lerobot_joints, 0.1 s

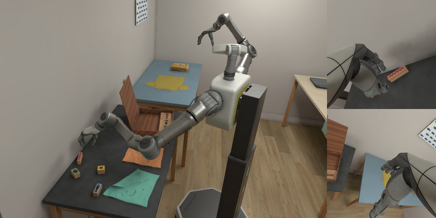R joints 15 102 33 88 -82 100 -172, 435 -516 625, 0 0 -100, 100 0 0, 104, tips 9 -10 133, 25 112 135, 7 113 135, -11 113 131. L joints 29 52 -27 87 19 -72 65, 713 531 146, 9 8 -99, -79 -60 -12, 32, tips 15 -28 133, 25 -75 135, 6 -76 135, -11 -78 131. Torso joints 781. Base. Camera -367 1445 1118, 45 -76 -46, -85 -53 4
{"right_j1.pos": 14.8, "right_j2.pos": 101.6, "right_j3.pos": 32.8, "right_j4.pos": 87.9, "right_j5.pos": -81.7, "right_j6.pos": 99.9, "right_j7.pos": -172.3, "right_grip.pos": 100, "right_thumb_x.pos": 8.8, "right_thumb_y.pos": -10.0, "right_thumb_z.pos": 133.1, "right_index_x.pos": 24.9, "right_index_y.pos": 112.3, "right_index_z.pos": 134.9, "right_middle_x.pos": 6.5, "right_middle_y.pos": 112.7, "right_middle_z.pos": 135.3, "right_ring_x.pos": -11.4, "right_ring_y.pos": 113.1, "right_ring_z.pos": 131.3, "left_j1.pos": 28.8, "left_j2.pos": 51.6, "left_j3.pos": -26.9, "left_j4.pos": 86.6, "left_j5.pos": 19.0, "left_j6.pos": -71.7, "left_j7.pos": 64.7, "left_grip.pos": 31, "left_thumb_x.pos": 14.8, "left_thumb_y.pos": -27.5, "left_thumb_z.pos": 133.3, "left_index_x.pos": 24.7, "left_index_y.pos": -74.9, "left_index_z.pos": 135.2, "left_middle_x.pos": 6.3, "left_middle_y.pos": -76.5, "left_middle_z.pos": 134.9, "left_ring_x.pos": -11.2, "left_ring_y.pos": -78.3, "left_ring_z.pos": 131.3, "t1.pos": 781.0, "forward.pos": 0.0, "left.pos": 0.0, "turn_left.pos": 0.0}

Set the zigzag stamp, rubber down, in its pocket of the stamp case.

{"right_j1.pos": 14.8, "right_j2.pos": 101.6, "right_j3.pos": 32.8, "right_j4.pos": 87.9, "right_j5.pos": -81.7, "right_j6.pos": 100.0, "right_j7.pos": -172.3, "right_grip.pos": 100, "right_thumb_x.pos": 8.8, "right_thumb_y.pos": -9.9, "right_thumb_z.pos": 133.1, "right_index_x.pos": 24.9, "right_index_y.pos": 112.2, "right_index_z.pos": 134.9, "right_middle_x.pos": 6.5, "right_middle_y.pos": 112.7, "right_middle_z.pos": 135.4, "right_ring_x.pos": -11.4, "right_ring_y.pos": 113.0, "right_ring_z.pos": 131.4, "left_j1.pos": 31.4, "left_j2.pos": 48.7, "left_j3.pos": -28.7, "left_j4.pos": 77.2, "left_j5.pos": 18.0, "left_j6.pos": -65.7, "left_j7.pos": 63.3, "left_grip.pos": 36, "left_thumb_x.pos": 13.9, "left_thumb_y.pos": -23.3, "left_thumb_z.pos": 134.0, "left_index_x.pos": 24.7, "left_index_y.pos": -77.7, "left_index_z.pos": 135.1, "left_middle_x.pos": 6.3, "left_middle_y.pos": -76.3, "left_middle_z.pos": 134.8, "left_ring_x.pos": -11.2, "left_ring_y.pos": -78.2, "left_ring_z.pos": 131.3, "t1.pos": 781.0, "forward.pos": -0.1, "left.pos": 0.0, "turn_left.pos": 0.0}
